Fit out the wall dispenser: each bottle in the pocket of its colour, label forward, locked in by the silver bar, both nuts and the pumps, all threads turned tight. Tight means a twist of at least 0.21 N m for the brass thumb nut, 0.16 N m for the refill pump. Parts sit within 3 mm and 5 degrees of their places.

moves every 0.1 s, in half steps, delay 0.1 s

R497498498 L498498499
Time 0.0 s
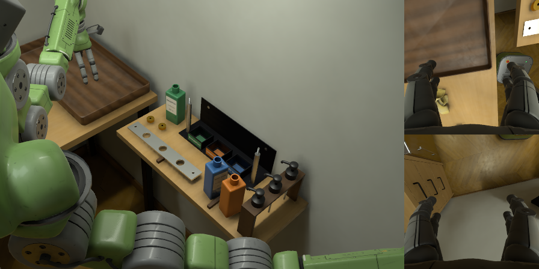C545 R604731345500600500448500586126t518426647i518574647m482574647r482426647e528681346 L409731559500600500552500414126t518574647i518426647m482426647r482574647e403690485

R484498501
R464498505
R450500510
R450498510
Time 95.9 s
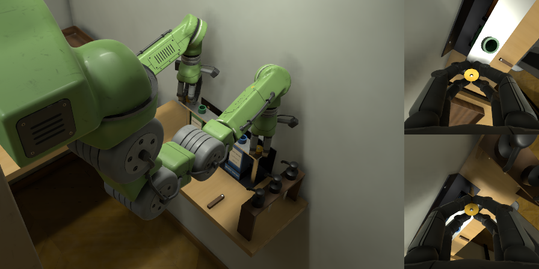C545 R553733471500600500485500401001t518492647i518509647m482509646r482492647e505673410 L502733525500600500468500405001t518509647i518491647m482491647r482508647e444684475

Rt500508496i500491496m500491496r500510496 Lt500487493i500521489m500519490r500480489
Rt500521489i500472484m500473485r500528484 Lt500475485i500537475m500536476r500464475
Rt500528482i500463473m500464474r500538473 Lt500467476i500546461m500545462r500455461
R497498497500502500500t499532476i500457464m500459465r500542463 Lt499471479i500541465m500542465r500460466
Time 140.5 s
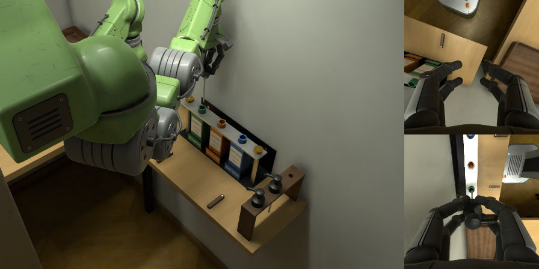C545 R512695514500600500428500430005t520493644i518513645m482515645r482488646e492644439 L458715519500600500412500548035t519526646i518475647m482475647r482525646e417681459

R499518498t499511494i500478490m500478490r500523488
R499514496
R499504496502500499500
Rr500524488
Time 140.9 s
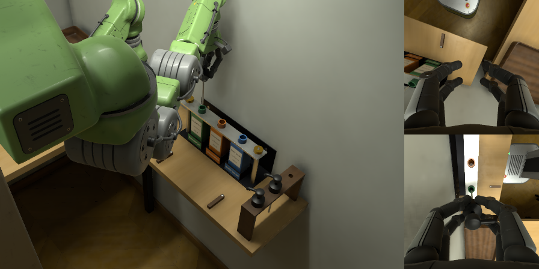C545 R512699514500600500429500429004t520493644i518513645m482515645r482487646e492645440 L458715519500600500412500548035t519526646i518475647m482475647r482525646e417681459

hold
hold
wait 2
R502498493
hold
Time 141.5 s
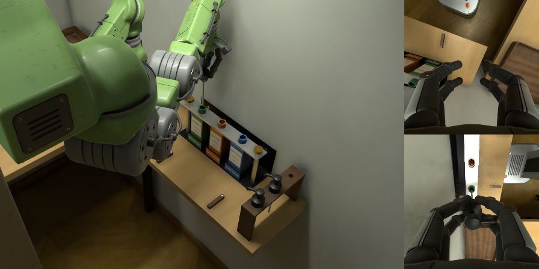C545 R512699514500600500429500429004t520493644i518513645m482515645r482487646e491646440 L458715519500600500412500548035t519526646i518475647m482475647r482525646e417681459

hold
R502498496
hold
R500502494
R502514496500500503500
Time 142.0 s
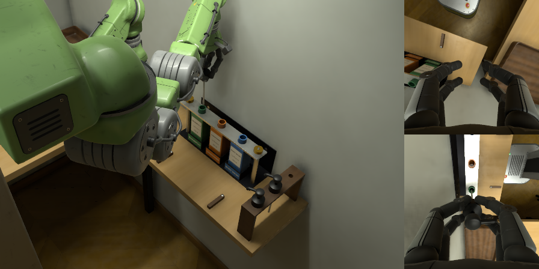C545 R512699514500600500429500429004t520493644i518513645m482515645r482487646e492646440 L458715519500600500412500548035t519526646i518475647m482475647r482525646e417681459

R502528496501500504500
R502538496501500504500
R500550497
R500564497
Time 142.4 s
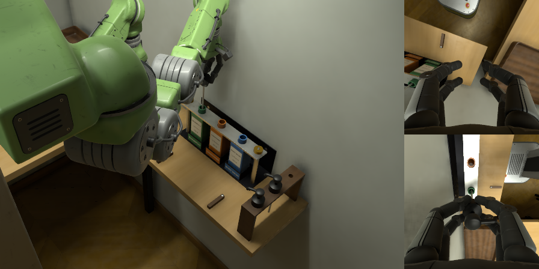C545 R513705514498600500429499429004t520493644i518513645m482515645r482487646e492648439 L458715519500600500412500548035t519526646i518475647m482475647r482525646e417681459

R499578496
R499572496t498514493i500475488m500475488r500527486
R500554497t498516491i500472485m500472485r500530483
R500536497t498518490i500469483m500469483r500533481
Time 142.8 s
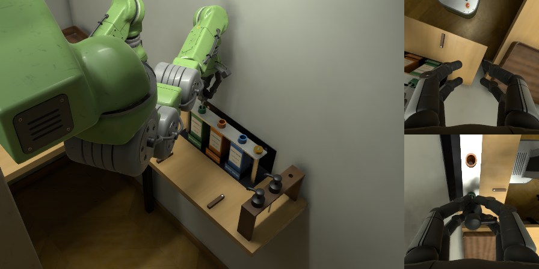C545 R513720514498600499429498429004t520493644i518513645m482515645r482488646e493654440 L458715519500600500412500548035t519526646i518475647m482475647r482525646e417681459

R499526496
R499518496t498513494i500477489m500477489r500525487
R499516496t498511494i500479490m500478490r500524488
R500510494
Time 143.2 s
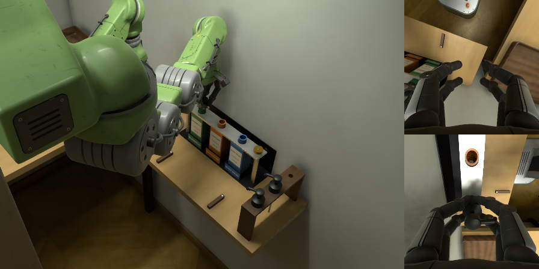C545 R513727514498600500429498429004t520494644i518513645m482515645r482488646e493655440 L458715519500600500412500548035t519526646i518475647m482475647r482525646e417681459

R499502496
hold
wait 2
R499500496
R499504496503498500500
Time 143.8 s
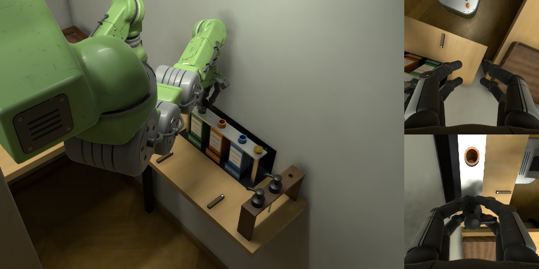C545 R513728514498600500429499429004t520493644i518513645m482515645r482487646e493656440 L458715519500600500412500548035t519526646i518475647m482475647r482525646e417681459

R499508496
R500514494
R500514497
R499514496
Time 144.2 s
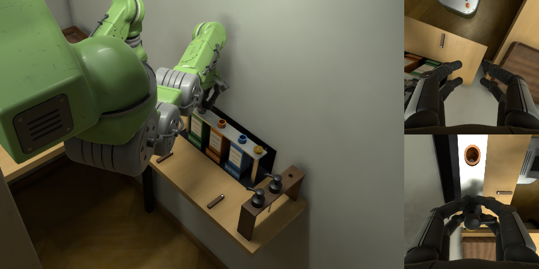C545 R512730514498600501430499429004t520493644i518513645m482515645r482487646e493657439 L458715519500600500412500548035t519526646i518475647m482475647r482525646e417681459

R499508496
Rt498513493i500477489m500476489r500525487
Rt498515492i500474487m500473487r500529485
Rt498517490i500471484m500470484r500532482
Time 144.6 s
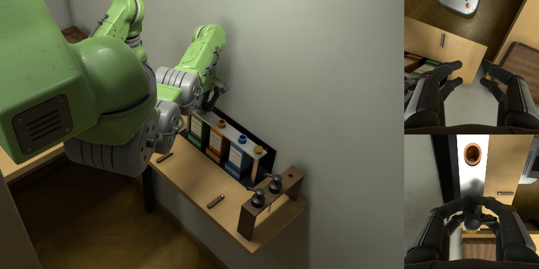C545 R512732514498600501430499429004t520493644i518513645m482515645r482487646e493657440 L458715519500600500412500548035t519526646i518475647m482475647r482525646e418681459

R499502496500504500500t498518490i500469483m500469483r500533481
R499502496500520500500
R499502496500542500500
R499502496500574500500
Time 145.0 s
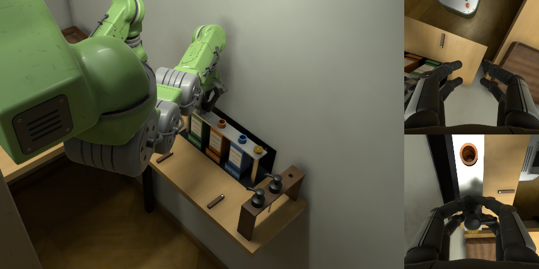C545 R512732514498600501423499436003t520494644i518513645m482515645r482488646e493657440 L458715519500600500412500548035t519526646i518475647m482475647r482525646e418681459

R499502496500602500500
R498502494500616500500
R498502494501618502500
R499502496501620502500
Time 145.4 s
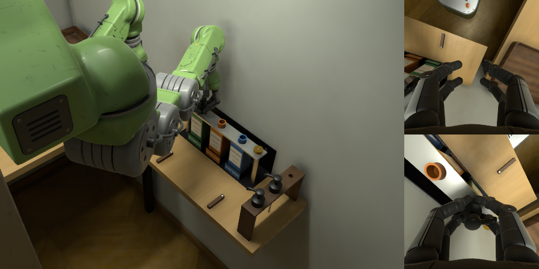C545 R512732514499600502400499505003t520494644i518513645m482515645r482488646e492660439 L458715519500600500412500548035t519526646i518475647m482475647r482525646e418681459

R499502496500620500500
R498502494500620500500
R498502494500618500500
R499500496500618500500
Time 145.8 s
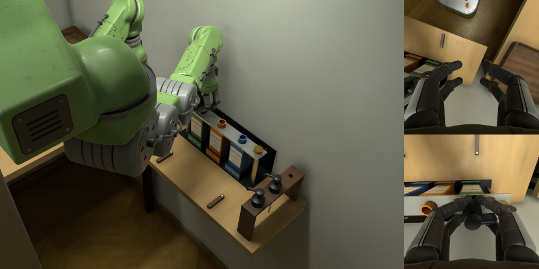C545 R512732514501600503440499580003t520494644i518513645m482515645r482488646e491662438 L458715519500600500412500548035t519526646i518475647m482475647r482525646e418681459

R499500496501620502500
R497500497501620502500
R497500497500610500500
R497500497500570500500
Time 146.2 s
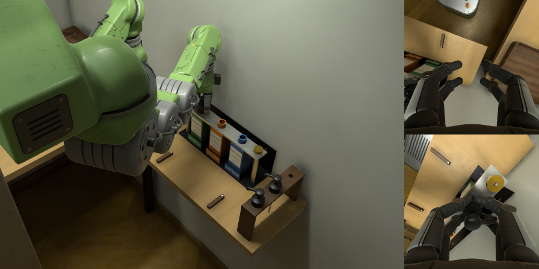C545 R512732514502600501522498597003t520494644i518513645m482515645r482488646e491662438 L458715519500600500412500548035t519526646i518475647m482475647r482525646e418681459

hold
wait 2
Rt499514492i500473486m500473486r500529484
Rt499499498i500490495m500489495r500511494
Rt499482502i500510501m500509500r500490500
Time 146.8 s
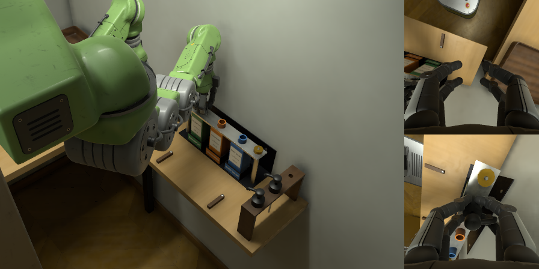C545 R512732514503600501542498591003t520494644i518513645m482515645r482487646e491661439 L458715519500600500412500548035t519526646i518475647m482475647r482525646e418681459

Rt499476503i500518502m500516501r500482501
Rt499475503i500521502m500518502r500481501
Rt499486501i500515501
Rt499497500i500505500m500505500r500495500
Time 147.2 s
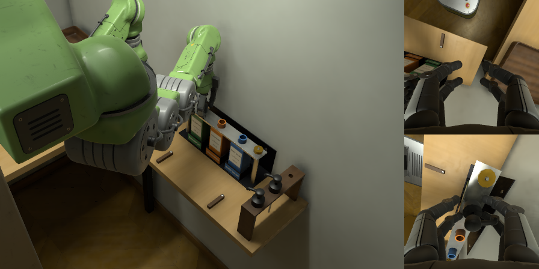C545 R512733514503600500542499591045t519469647i518529647m482529647r482471646e491661439 L458715519500600500412500548035t519526646i518475647m482475647r482525646e418681459

Rm500500499
R503494497501496502500m500499500
R507490499500488503500i500499500m500499500r500501500
R508490501498462504500i500499500
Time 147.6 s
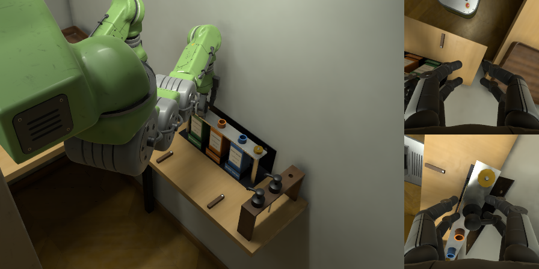C545 R512732514502600501540499592048t518468647i518532647m482531646r482468646e491661439 L458715519500600500412500548035t519526646i518475647m482475647r482525646e417681459

R504492499500424503500
R502496496500396500500
R498500494500386500500
R499496496500384500500
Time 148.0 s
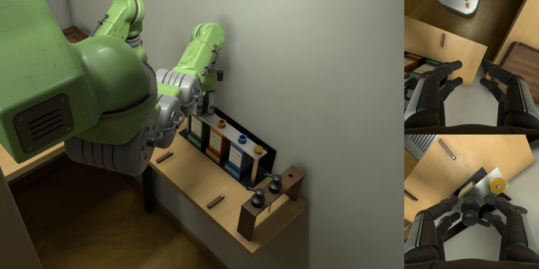C545 R513732515500600500481500598047t518469647i518531647m482531647r482469646e492658440 L458715519500600500412500548035t519526646i518475647m482475647r482525646e417681459

R499496496500386500500
R500498494500386500500
R500498494500386500500
R500498494500386500500
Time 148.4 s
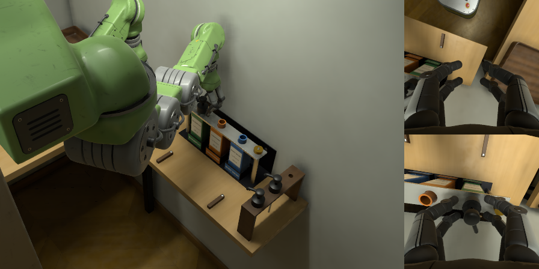C545 R513731515500600500414500551047t518469647i518531647m482531646r482469646e492657441 L458715519500600500412500548035t519526646i518475647m482475647r482525646e417681459

R499498496502384499500
R498498494502384499500
R498498494499386498500
R499496496499386498500
